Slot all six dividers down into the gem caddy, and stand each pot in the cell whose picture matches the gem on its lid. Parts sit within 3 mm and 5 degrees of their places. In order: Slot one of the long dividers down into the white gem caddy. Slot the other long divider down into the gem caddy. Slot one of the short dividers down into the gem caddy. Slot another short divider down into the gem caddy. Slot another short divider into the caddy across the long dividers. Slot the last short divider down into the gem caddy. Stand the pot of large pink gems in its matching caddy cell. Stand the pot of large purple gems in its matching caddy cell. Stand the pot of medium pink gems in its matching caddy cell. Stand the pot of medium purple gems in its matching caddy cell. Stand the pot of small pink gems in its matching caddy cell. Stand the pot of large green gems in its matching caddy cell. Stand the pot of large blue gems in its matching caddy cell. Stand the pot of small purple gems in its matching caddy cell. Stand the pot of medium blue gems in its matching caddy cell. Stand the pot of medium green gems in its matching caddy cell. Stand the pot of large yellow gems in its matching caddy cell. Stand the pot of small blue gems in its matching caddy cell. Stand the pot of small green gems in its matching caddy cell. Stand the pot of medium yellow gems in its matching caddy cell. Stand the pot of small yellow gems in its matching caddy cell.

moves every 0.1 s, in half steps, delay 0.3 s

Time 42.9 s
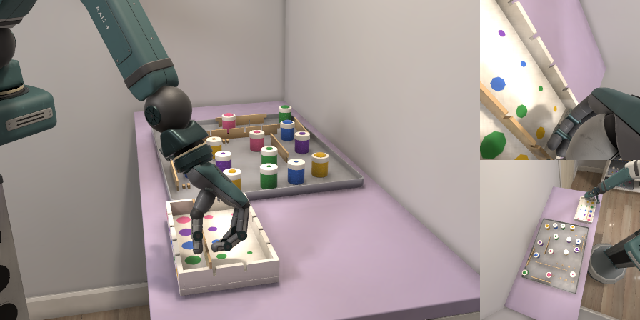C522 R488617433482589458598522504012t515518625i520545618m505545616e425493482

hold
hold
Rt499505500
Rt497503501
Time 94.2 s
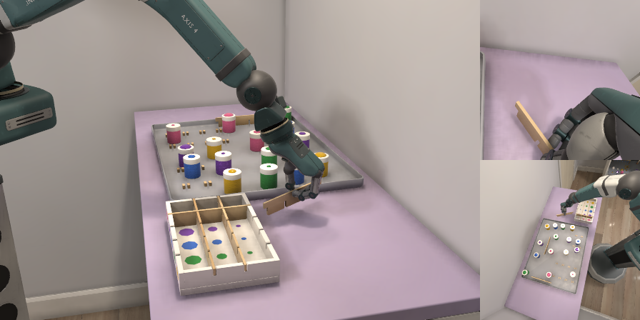C522 R529617490496596529580520444000t515529626i520546620m505541612e442503504

R498492487512528482500
R498494487512526482500
R500494488512524482500
R499496490510520485500
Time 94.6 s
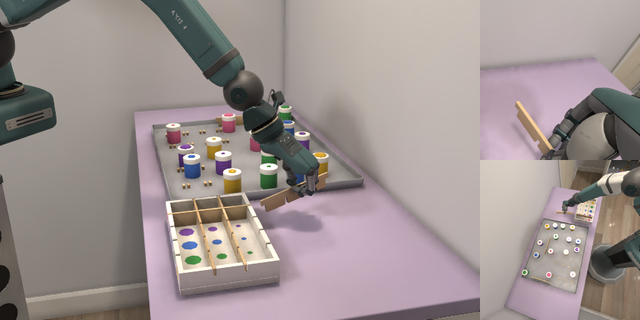C522 R529615488515592536569516429000t515529626i520546620m505541612e439500503

R498496495508514490500
R499498497503508495500
R498500499501502498500
hold
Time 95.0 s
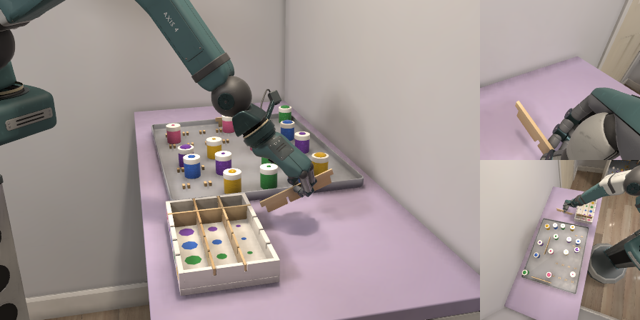C522 R529614486530587539560515421000t515529626i520546620m505541612e438499502

R500500500
R502502501
R502512501498496504500
R504522502494492506500
R509532505494490506500
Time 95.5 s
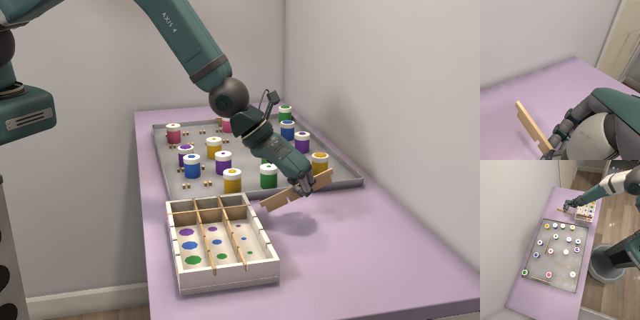C522 R529614486531587539559515421000t515529626i520546620m505541612e438499502

R513536505494490506500
R513538505
R511528504499496502500
R505496503
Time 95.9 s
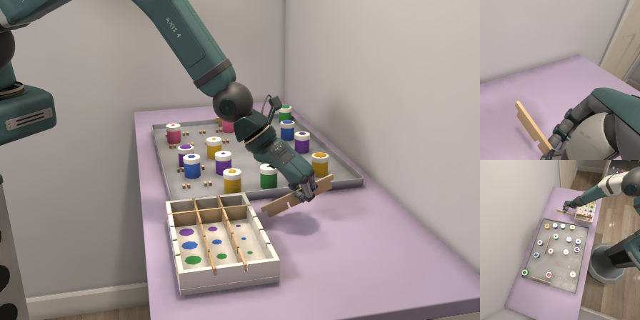C522 R530619487525589538563515424000t515529626i520546620m505541612e441504502

R498464499
R486436492
R472428485499502502500
R450438470498504504500
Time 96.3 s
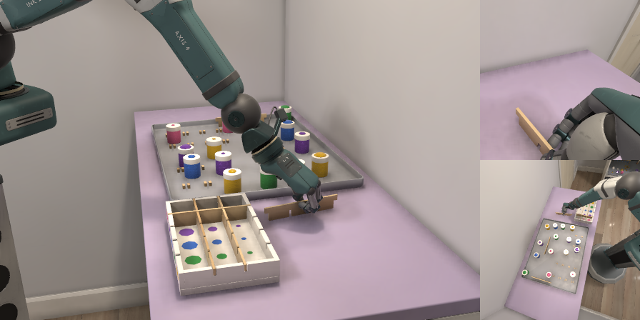C522 R532622487523590538565515425000t515529626i520546620m505541612e442504502

R429456459497506505500
R413480450497506505500
R406494446496506507500
R404502442496508507500
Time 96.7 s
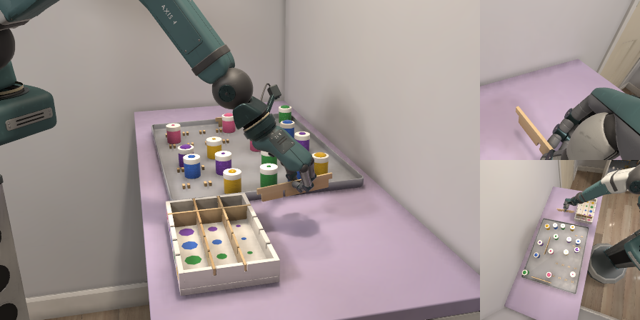C522 R525609483523590536563515424000t515529626i520546620m505541612e434492501

R406504443496510507500
R407504444497510505500
R414504448497510505500
R432502458497508505500
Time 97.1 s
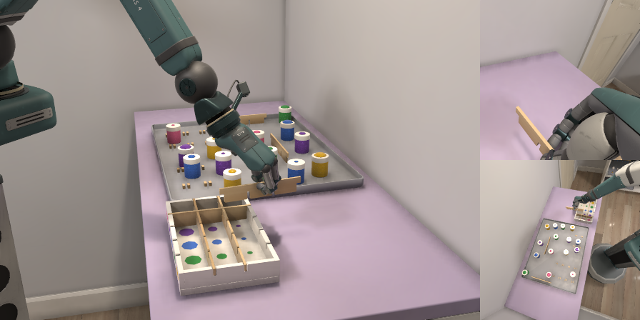C522 R506608472521592533558515420000t515529626i520546620m505541612e425485496

R452502471
R475502484500502504500
hold
hold
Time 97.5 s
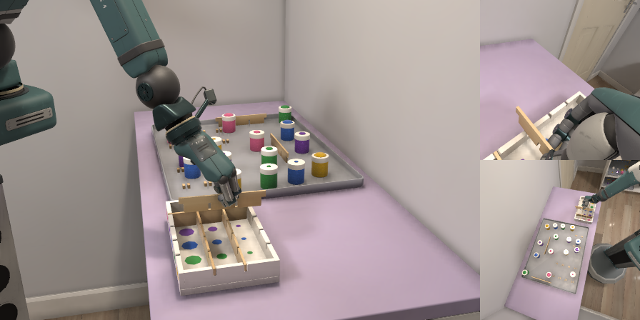C522 R490608462521593530553515416000t515529626i520546620m505541612e419482493

hold
R500510500498498499500
R502520501
R502524501498498499500
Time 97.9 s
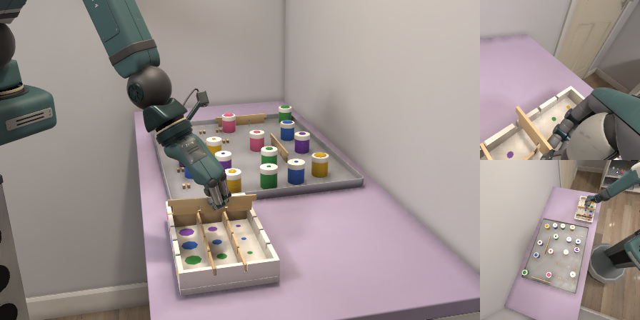C522 R488608461519594529552516416000t515529626i520546620m505541612e419482492

R503522499498498499500
R501518498
R498518499
R500516500
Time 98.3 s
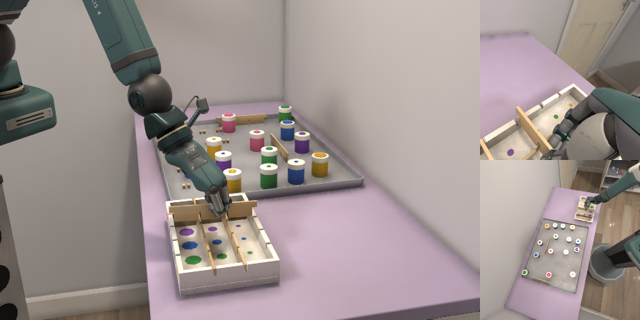C522 R489613461520594528553514417000t515529626i520546620m505541612e421484491

R500516500
R500516500
R500516500
R500516500
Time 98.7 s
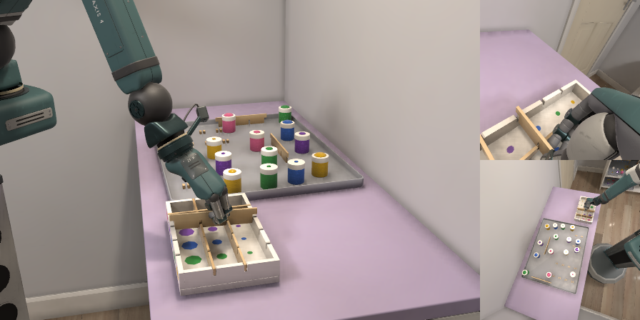C522 R489616461520594528553514417000t515529626i520546620m505541612e423487490

R500514500
R498510499
hold
hold
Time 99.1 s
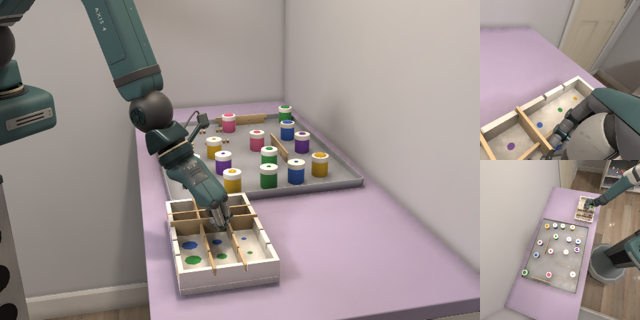C522 R489619461520594528553514417000t515529626i520546620m505541612e425489489

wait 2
Rt500498499m500499500
Rt503498499i500498499m500499500
Rt504498500i500498500m500500499
Rt504496500i500498500m500501500
Rt502495500m500501500
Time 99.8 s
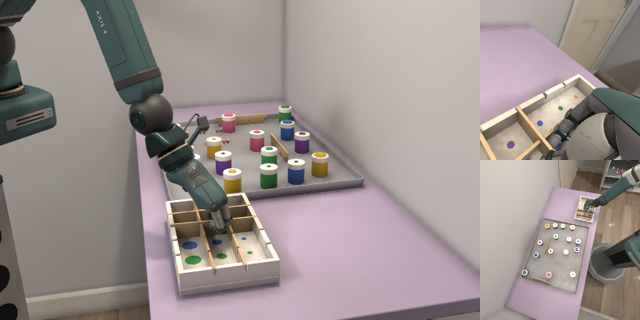C522 R489620461520594528553514417001t515527625i520546620m505541612e425489488

Rt498495500i500498499
Rt497495500i500500499
Rt497494500i501501500
Rt498494500i501502500
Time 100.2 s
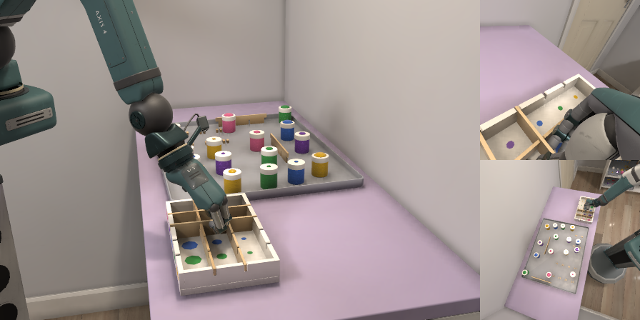C522 R489620461520594528553514417006t518522625i520545620m505541612e425489488

Rt498494499
Rt498495500
Rt499494499i499499500
R500498500t499494499
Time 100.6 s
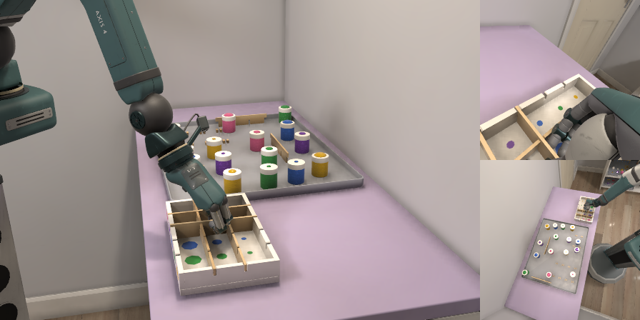C522 R489620461520594528553514417013t515516625i521546620m505541612e425489488

R502492496t499495499
R502484496
R504466505499496502500t500500501
R508452523499492502500t500504501
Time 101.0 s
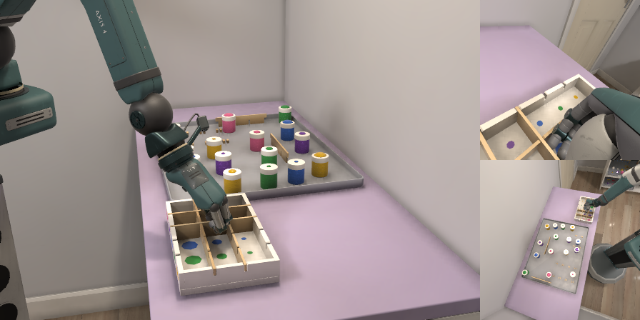C522 R489619461520594528553514417019t514509624i520546620m505541612e425489489

R518462558499480506500
R529482592497470510500t501506500
R536494609497464510500t501506500
R538496613497462510500
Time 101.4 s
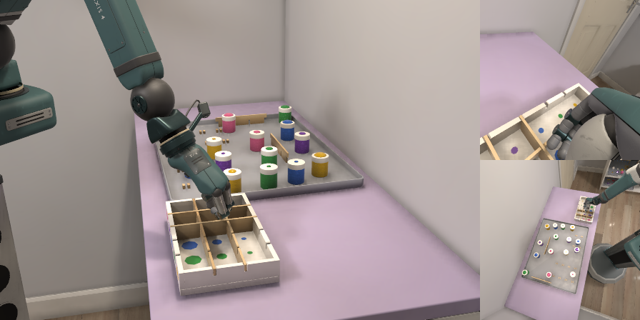C522 R490612466516594529558514420017t514511625i520545620m505541612e422484493

R536494613497462510500
R537496616497462510500t500502500
R537496616495462509500
R537496616495462509500
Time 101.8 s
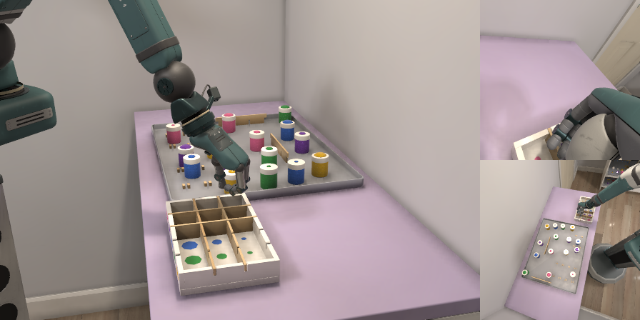C522 R497611487501596528576517437012t515517625i520545620m505541612e425483503

R536496618495462509500
R536496618495462509500
R535496620495462509500
R534496617495462509500
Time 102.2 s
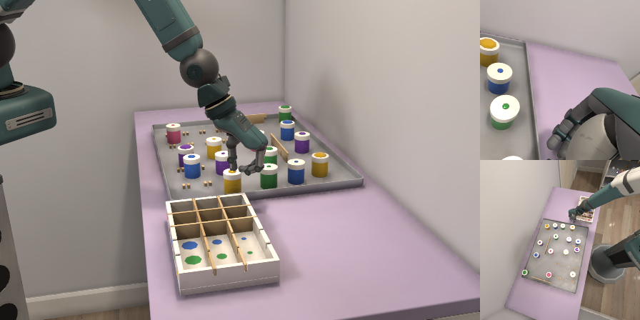C522 R503610509488597523589521459011t515518625i520545620m505541612e429484513

R534496617495464509500
R534496617494464506500
R531496618494464506500
R531496618494464506500
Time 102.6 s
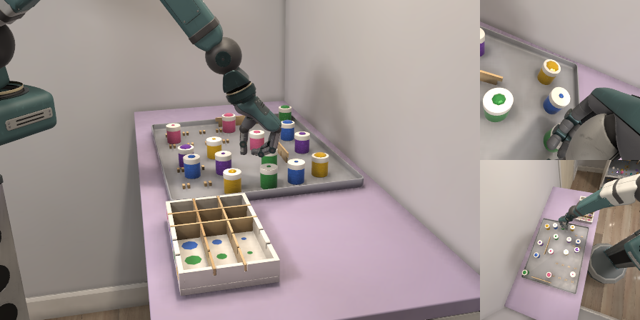C522 R510609532477596514595526483011t515518625i520545620m505541612e433488523

R532496616493466508500
R532496616494468506500
R532496616494468506500
R530496615494468506500
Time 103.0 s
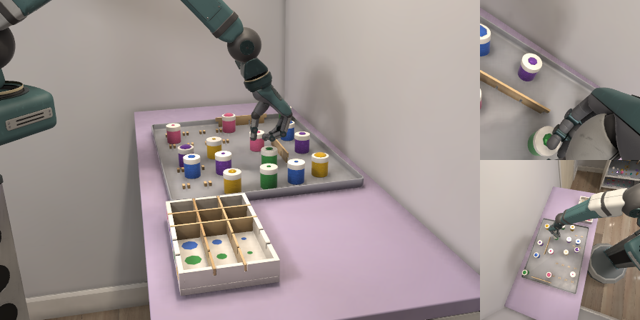C522 R516609555469595503595530506011t515518625i520545620m505541612e437495534

R531496610494470506500
R526500601495472504500
R519514574496480503500
R511524543497490501500
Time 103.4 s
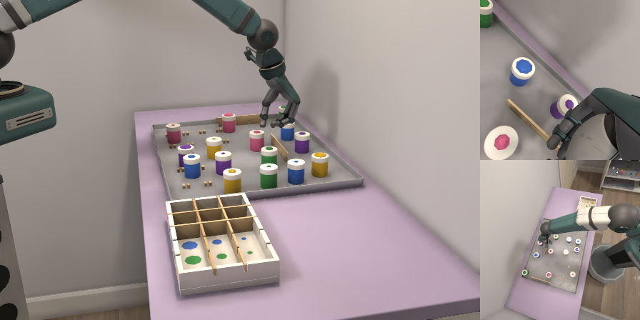C522 R522608577465593491590536526011t515518625i520545620m505541612e442507546

R505520516500496500500
hold
hold
hold
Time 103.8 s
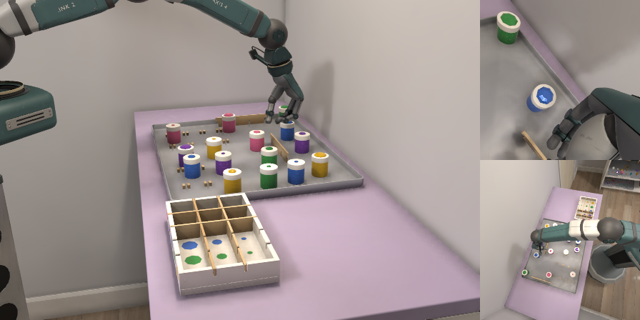C522 R525611587465592486586538534011t515518625i520545620m505541612e444517551

R500516500
R500532500
R499544502
R499542502
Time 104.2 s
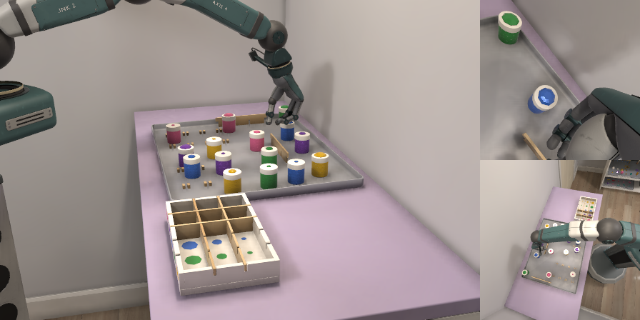C522 R525612587465593486586537534011t515518625i520545620m505541612e444518551

R500536500
R500528500
R496520498
R494514499
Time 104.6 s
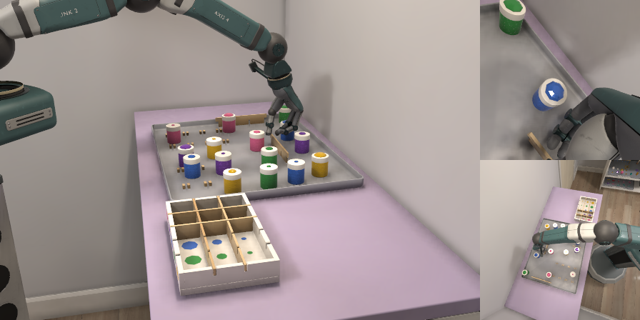C522 R525620588465593486586538534011t515518625i520545620m505541612e446523552

R494506499
R498502499
hold
hold
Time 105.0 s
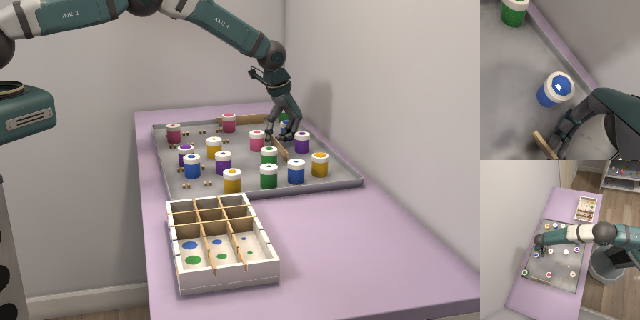C522 R524624587465593486586537534011t515518625i520545620m505541612e446524552

Rt499505500
Rt497503500
hold
Rt499503500
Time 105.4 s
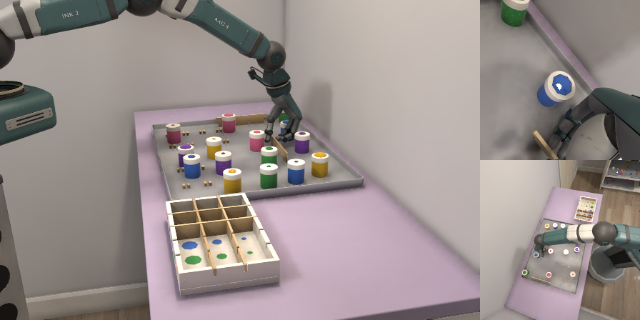C522 R524624587465593486586537534010t514518625i520545620m505541612e446524552

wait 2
Rt500503500
Rt500503500
Rt500503500
Rt501503500
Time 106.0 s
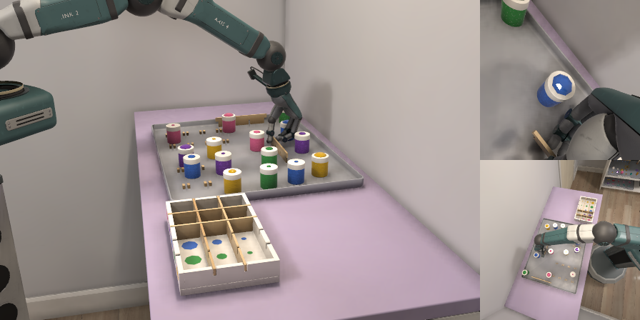C522 R524624587465593486586537534005t513524625i520545620m505541612e446524552

Rt501503500
Rt501504500
Rt500502500
hold
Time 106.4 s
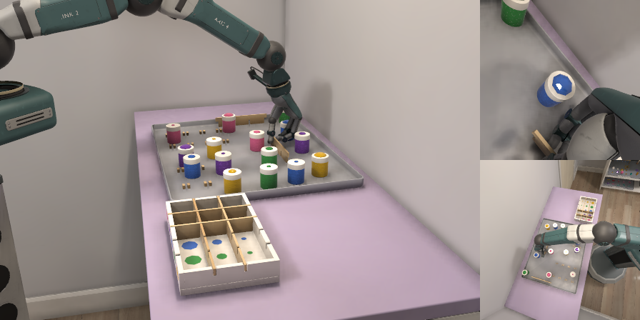C522 R524624587465593486586537534002t513527625i520546620m505542612e446524552

Rt500502500i500499499
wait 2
R500478500t499503500i500499500
R499452497
R501426489501504498500
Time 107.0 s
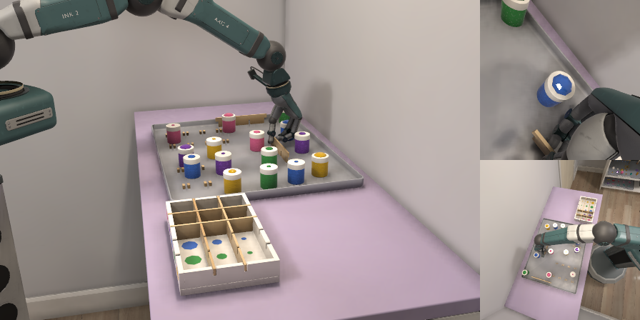C522 R524624587465593486586537534001t513527626i520545619m505542612e446524552

R503418479504510497500
R504422456505520496500
R504434434507528495500
R506452419508534493500
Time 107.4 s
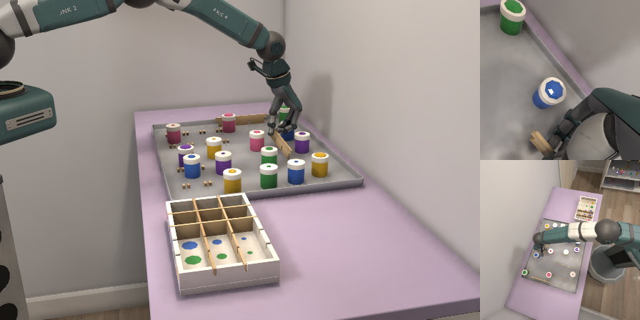C522 R524613586466593487587536533001t513528626i520545619m505542612e443514550

R506472414510536494500
R507488413511538492500
R506494410509538491500
R505496407510538490500
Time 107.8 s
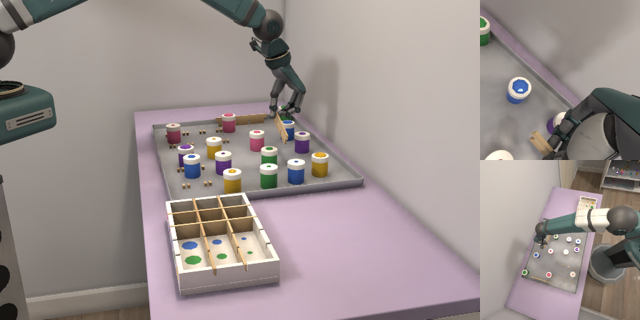C522 R525601573469595500594531516001t513528626i520545619m505543612e440501541

R505496407510538490500
R505496407510538490500
R504496406512538491500
R503498408510536490500
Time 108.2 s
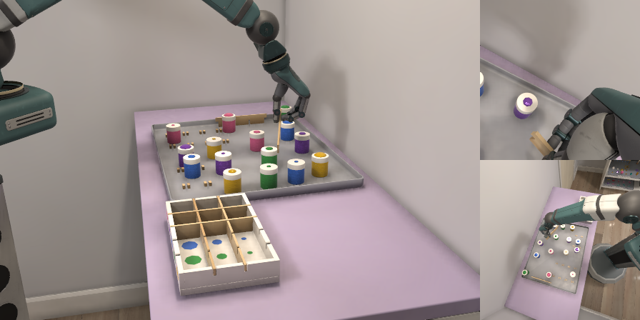C522 R527600556477596515597525492001t513528626i520545619m505543612e437495533

R503498408510536490500
R504498406510538490500
R502496405513538489500
R502498405511536488500
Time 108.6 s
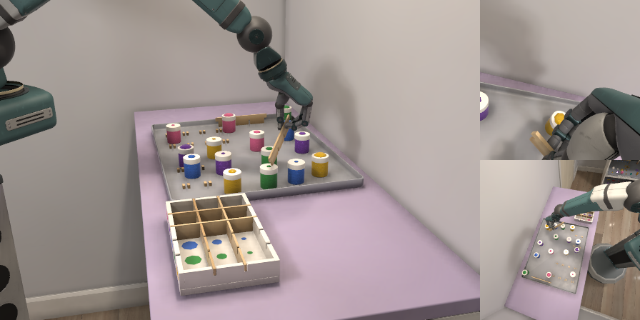C522 R528599538489596527593519469001t513528626i520545619m505543612e435491524

R501498407511536488500
R501498407511536488500
R499500406512536486500
R500508409512534486500
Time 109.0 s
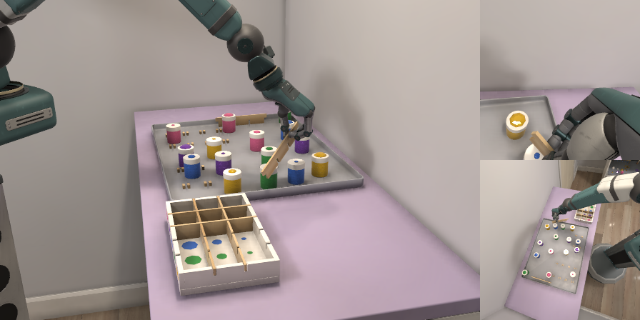C522 R530599520505593536583516447001t513528626i520545619m505543612e434489517

R500520418511532488500
R501534441507522492500
R499540468503510495500
R498528487
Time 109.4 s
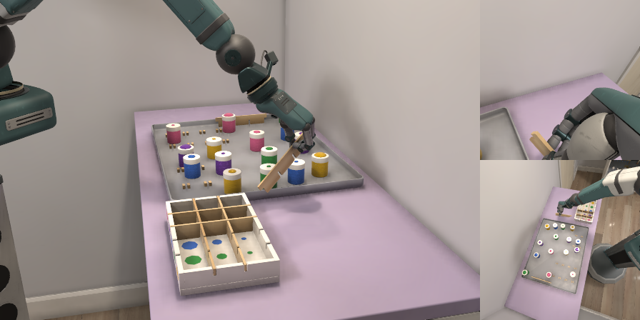C522 R530599502523588541569515429001t513528626i520545619m505543612e433490509

hold
R499500497
hold
R500500500500502500500
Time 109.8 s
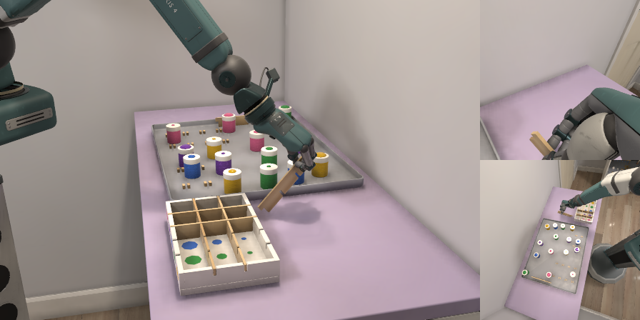C522 R531606497529587541564514425001t513528626i520545619m505543612e436493507

R495502497504506500500
R489504494507510499500
R486506492508514498500
R487508495508514498500
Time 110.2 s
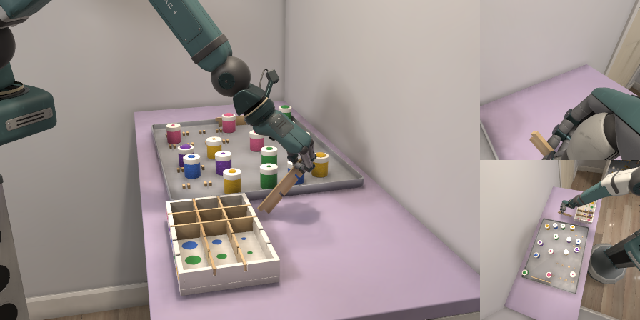C522 R530606496530586541563515424001t513528626i520545619m505543612e436493507

R502518501507508499500
R520530509
R531540515500498500500
R528542515500496500500
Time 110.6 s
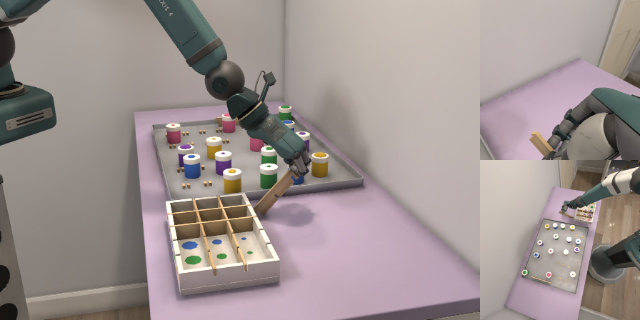C522 R529607495534583544557519420001t513528626i520545619m505542612e436493506

R523542513
R518540508
R513534505
R510528503
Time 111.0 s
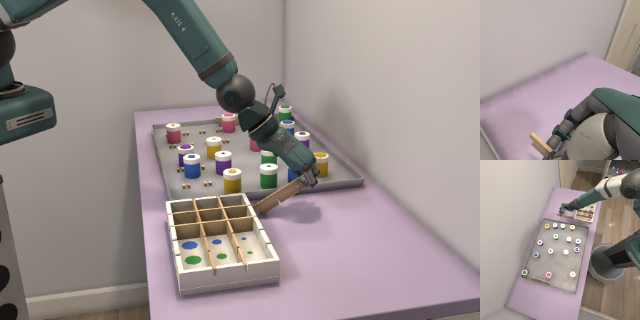C522 R534616498533583545558519421001t512528626i520545620m505542612e441501507

R507524504498498499500
R507518504
R504492502
R498462499
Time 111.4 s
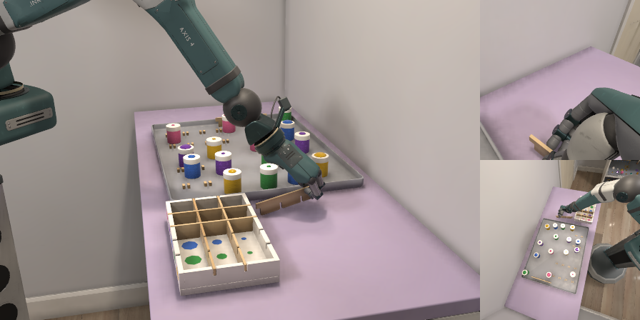C522 R537622499533583545559519421001t512528626i520545620m505542612e444507507

R491432491500502500500
R486420481
R471426461499506502500
R457442442498508504500
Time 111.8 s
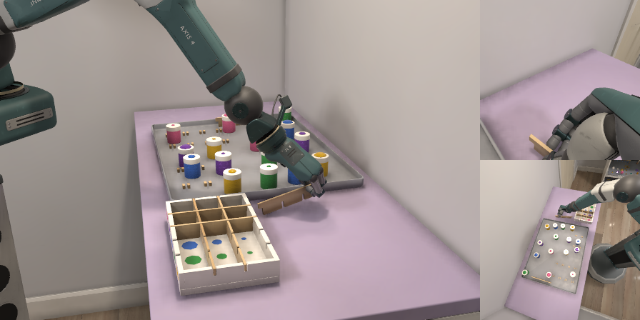C522 R537616499533583545559519421001t512528626i520545619m505543612e442503507

R445466426497510505500
R438486418496510507500
R434504413496512507500
R431510410496512507500
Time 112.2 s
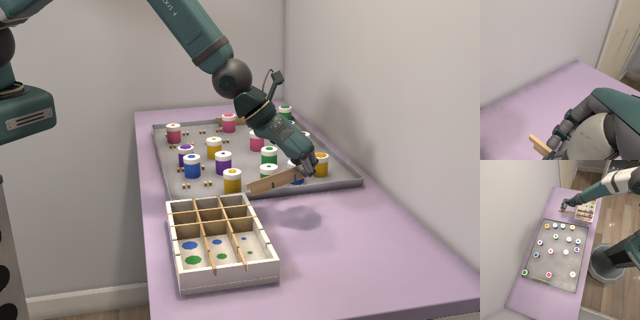C522 R529604488534584542554519418001t512528626i520545619m505543612e434492504

R431512410497512505500
R431512410497514505500
R433512410497514505500
R437510415497512505500
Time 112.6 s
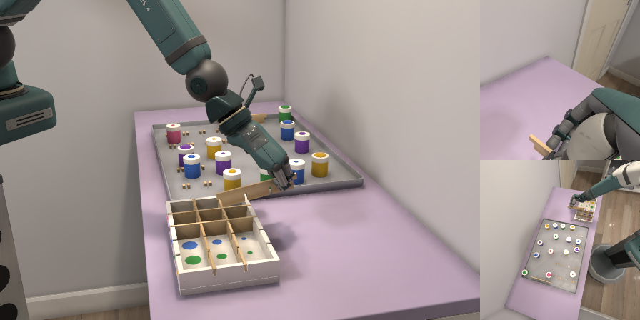C522 R515605470534587537546519413001t512528626i520545619m505543612e429489496

R448508433497510505500
R463506450500508504500
R480504473
R492502489
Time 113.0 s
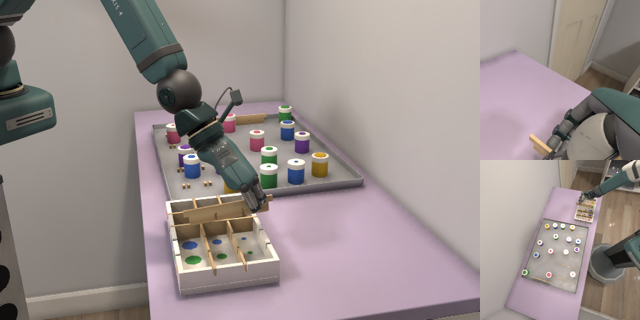C522 R503607454534588532538519409001t512528626i520545619m505543612e424488489

hold
hold
hold
hold
